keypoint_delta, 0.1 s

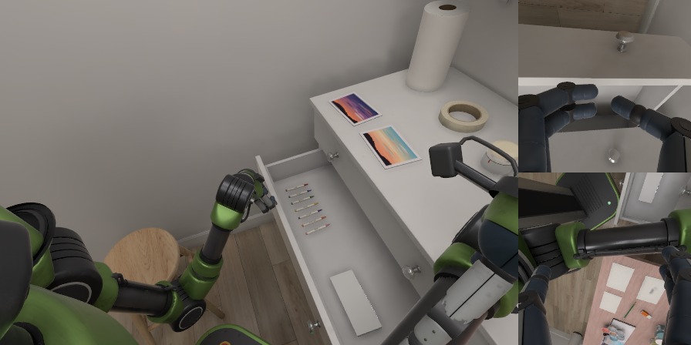R 138 294 82, -20 97 -15, 80 25 54, 126, tips 0 -75 146, 12 74 147, -12 74 147. L -75 715 536, 36 90 25, -31 -14 94, 14, tips 0 15 129, 12 -15 131, -12 -15 131. Camera 1361, -11 74 66, 99 15 0

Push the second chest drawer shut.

R500500500 L454553456528474526533480520t500500500i500500500m500500500
